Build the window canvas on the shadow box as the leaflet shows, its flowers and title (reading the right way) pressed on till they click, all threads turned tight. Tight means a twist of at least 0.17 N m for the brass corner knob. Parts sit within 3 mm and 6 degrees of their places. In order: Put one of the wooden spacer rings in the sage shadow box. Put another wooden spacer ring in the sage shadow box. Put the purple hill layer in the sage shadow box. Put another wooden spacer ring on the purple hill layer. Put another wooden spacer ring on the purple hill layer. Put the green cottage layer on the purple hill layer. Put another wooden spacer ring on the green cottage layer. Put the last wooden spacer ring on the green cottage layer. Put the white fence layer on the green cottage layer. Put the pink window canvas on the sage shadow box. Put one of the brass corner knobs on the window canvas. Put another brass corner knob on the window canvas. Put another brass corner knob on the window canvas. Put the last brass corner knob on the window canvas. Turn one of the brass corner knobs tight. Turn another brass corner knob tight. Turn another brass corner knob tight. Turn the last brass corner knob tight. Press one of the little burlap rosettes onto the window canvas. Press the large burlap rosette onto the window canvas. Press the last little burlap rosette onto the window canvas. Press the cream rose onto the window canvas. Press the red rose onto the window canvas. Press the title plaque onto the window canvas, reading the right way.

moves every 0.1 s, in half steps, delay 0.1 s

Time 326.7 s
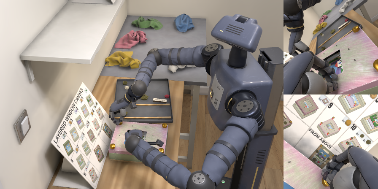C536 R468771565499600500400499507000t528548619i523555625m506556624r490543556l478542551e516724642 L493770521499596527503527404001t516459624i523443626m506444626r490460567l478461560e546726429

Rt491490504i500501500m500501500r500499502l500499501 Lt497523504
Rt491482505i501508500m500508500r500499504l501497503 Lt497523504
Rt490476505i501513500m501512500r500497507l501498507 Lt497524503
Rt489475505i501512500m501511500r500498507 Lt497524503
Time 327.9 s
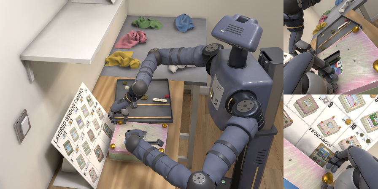C536 R469771566500600500400500507032t515523625i523570625m506570626r490540566l479539559e516724642 L493770522499596527502527404002t515461623i523443626m506444626r490460567l478461560e546726429

R498502502t500503499m500498499
R500502504500498500500t501509498i500497499m500495498r500500498l500500499
R500502502500496500500t500503499i500499500m500498499r499500500l500500501 Lt498524504
R498502500500488500500t500508498i500497499m500497499r500500498l500500499
R496502500500460498500t501513497i500494499m500495499r500500497l501500497
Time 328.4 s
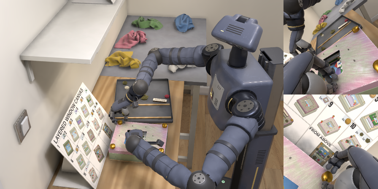C536 R470771566499600500400499504025t516527623i523568625m506567624r490540565l478539559e517724643 L493770522498596527502527404002t515461623i523443626m506444626r490460567l478461560e546726429

R496502500500434498500t501513497l501501497
R494500502500426500500t499495501i500503501m500504501r500500502l500500502e527478548
R492502499498434502500t497493502m500505502r500500502l500500502
R492502499498460500500t496492502m501506502r500500502
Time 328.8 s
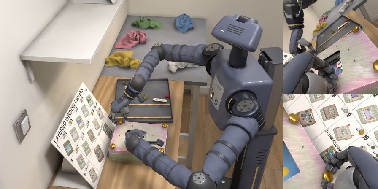C536 R470771566500600501408500461023t517528624i523566625m506566624r490540564l479539558e521722650 L493770522498596527502527404002t515461624i523443626m506444626r490460567l478461560e546726429

R494502500498484500500t498497501m500502501r500500501l500500501 Lt498524503
R496502500
R498502500500500500500t500501499m500499499
Rt501502499 Lt498525504
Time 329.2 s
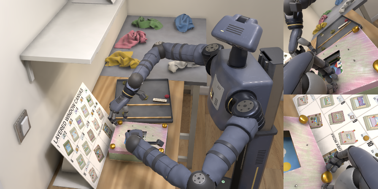C536 R470771566499600500414499450031t514524625i523569625m506570626r490540566l478539559e522720653 L493771522498596527502527404002t515461623i523443626m506444626r490460567l478461560e546726429

R496504498t501507499i500497500m500495499
Rt501507500i500490500m500490500
Rt500503500i500499500m500499500
Rt501515495i499495498m500496497r500500498l501500498
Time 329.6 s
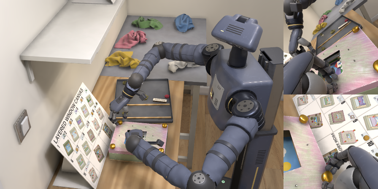C536 R470771566499600500414499450021t515528625i524564625m506563625r490540566l478539560e522720653 L493770522498596527502527404003t515461624i523443626m506444626r490460567l478461560e546726429

Rt503530488i498489495m499490494r500500497
R496502498500502500500t505539481i498483493m499484492l501500497
Rt505536482r500500497
R494500498500504500500t505538481i497481493m500484493r500500497l501500498 Lt499524504
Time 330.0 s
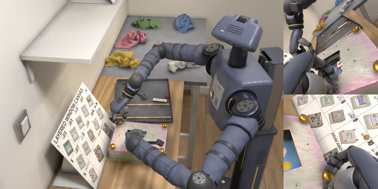C536 R470771566500600500413500450016t515532623i524563624m506562623r490540563l479539557e523720653 L493770522498596527502527404003t515461624i523443626m506444626r490460567l478461560e546726429

R494500498500506500500i497481493r500500497l500500498
R492500495500510500500m499483493r500500497l500500498
R494500496500516500500l500500498 Lt499524503
R494502498500522500500r500501497l500501498
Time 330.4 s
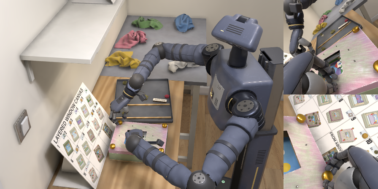C536 R470771566500600500410500455016t514532623i524563624m506562624r490540560l479539554e522721653 L493770522498596527502527404003t515461624i523443626m506444626r490460567l478461560e546726429

R492502497500526500500
R492500497500518500500 Lt499524503
R494500498500508500500t509538481r500501499l500501498
hold
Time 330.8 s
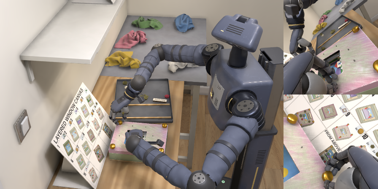C536 R470771566500600500405500468015t512532623i524562624m505561624r490541557l479540553e521722651 L493770522498596527502527404002t515461623i523443626m506444626r490460567l478461560e546726429

hold
R494502498500502500500r499501499l500501500
R494502498500504500500
hold
R494502498500504498500e494492496
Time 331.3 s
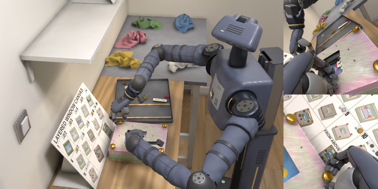C536 R470771566499600500405499470015t512532623i524562624m505561624r490542556l478542551e521722650 L493770522498596527502527404003t515461623i523443626m506444626r490460567l478461560e546726429

R494502498500504498500 Lt499523504
R494502498500504500500
R494500498500506500500 Lt499522504
Rt511538480r500501500
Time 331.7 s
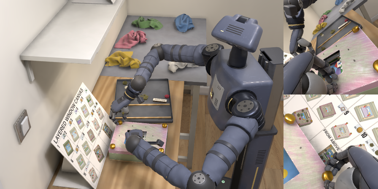C536 R470771566500600500404500472015t512532623i524562624m505561624r490542556l478542551e520721650 L493771522498596527502527404002t515461623i523443626m506444626r490460567l478461560e546726429

R494502498500504500500 Lt499521504
R494502498500504500500
R494500498500506500500
Ri496481492 Lt499521504
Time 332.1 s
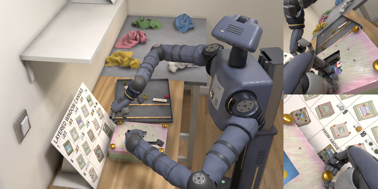C536 R470771566500600500403500474015t512532623i524562624m505561624r490543556l478542551e520722650 L493771522498596527502527404002t515461623i523443626m506444626r490460567l478461560e546726429

R492502497500504500500
R494502498500506500500 Lt499521504
hold
R492502497502504500500t513538480
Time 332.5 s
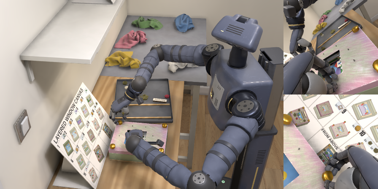C536 R470771566500600500403500477015t512532623i524562624m504561624r490543556l478542551e520722649 L493771521498596527502527404002t515461623i523443626m506444626r490460567l478461560e546726429

R494500498502506500500 Lt499520504
R494500498500506500500
hold
R494502500500504500500
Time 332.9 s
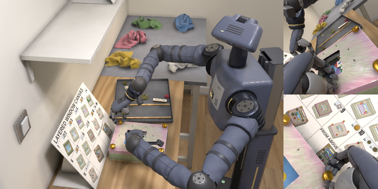C536 R470771566500600500402500480015t512532623i524562624m504561624r490543556l478542551e519722648 L493771521498596527502527404001t515460623i523443626m506444626r490460567l478461560e546726429

hold
R494500498500504500500
hold
Rt514538480i496480492m501484492 Lt499521504
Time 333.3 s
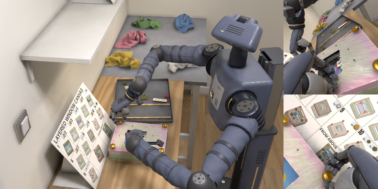C536 R470771566500600500402500481015t512532623i524562624m505561624r490543556l478542551e519722648 L493771521498596527502527404001t515460623i523443626m506444626r490460567l478461560e546726429

hold
R494502498500504500500
R494502496500506500500 Lt499521504
R494502496500506498500 Lt499521504
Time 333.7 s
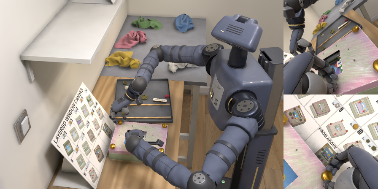C536 R470771567499600500402499483016t513532623i521564625m507561624r490543556l478542551e519722648 L493770521498596527502527404002t515460623i523443626m506444626r490460567l478461560e546726429

R496502496500506498500
hold
R496502494500504500500 Lt499522504
R496502494500506500500
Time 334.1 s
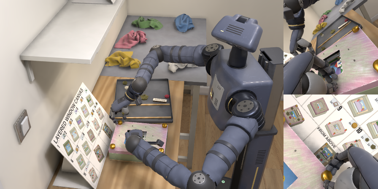C536 R470771567500600500401500486016t513532623i521564625m507561624r490543556l478542551e519723648 L493770521498596527502527404002t515460624i523443626m506444626r490460567l478461560e546726429

hold
R494502496500504500500
R496502496500506500500
Rt514539480 Lt499522503
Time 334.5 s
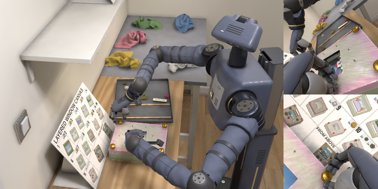C536 R470771567500600500401500488016t513532623i521564625m507561624r490543556l478542551e519723647 L493770522498596527502527404002t515461624i523443626m506444626r490460567l478461560e546726429

R494502496500504498500
R494502496498504498500
hold
R496502494500502500500 Lt498523504
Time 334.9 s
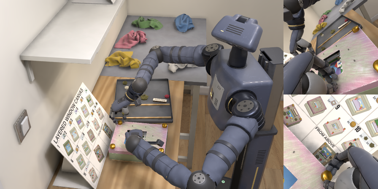C536 R470771567500600500400500491016t513531623i521564625m507561624r490543556l478542551e518723647 L493770522498596527502527404002t515461624i523443626m506444626r490460567l478461560e546726429

hold
hold
R496502494500504500500 Lt498523503
hold
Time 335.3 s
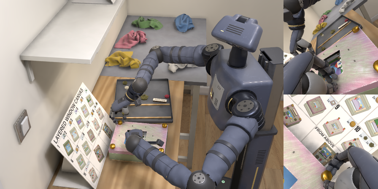C536 R470771567500600500400500491016t513532623i521564625m507561624r490543556l478542551e518723646 L493770522498596527502527404002t515461624i523443626m506444626r490460567l478461560e546726429

R496502494500506500500
hold
R496502494500504500500
R496502494500504498500
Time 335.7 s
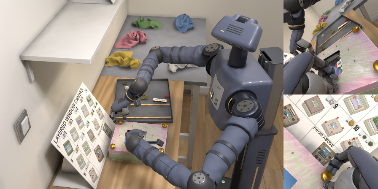C536 R470771567499600500400500494016t513532623i521564625m507560624r490543556l478542551e518723646 L493770522498596527502527404003t515461623i523443626m506444626r490460567l478461560e546726429

R496502494500506498500
R494502494500506500500
hold
R496502494498504500500
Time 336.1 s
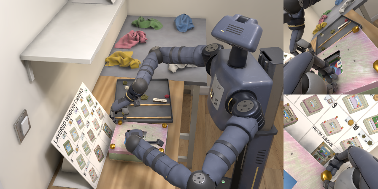C536 R470771567500600501400500497016t513531623i521564625m507560624r490543556l478542551e518724645 L493770522498596527502527404003t515461623i523443626m506444626r490460567l478461560e546726429

hold
Rt515539479
hold
Lt499522504
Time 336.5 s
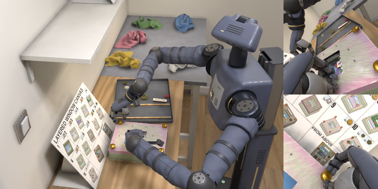C536 R470771567499600500400499498016t513532623i521564625m507560624r490543556l478542551e518724645 L493770522498596527502527404003t515461623i523443626m506444626r490460567l478461560e546726429

R494502494500502498500
R494502494500504498500
R496502494500504500500
R496502494500506500500
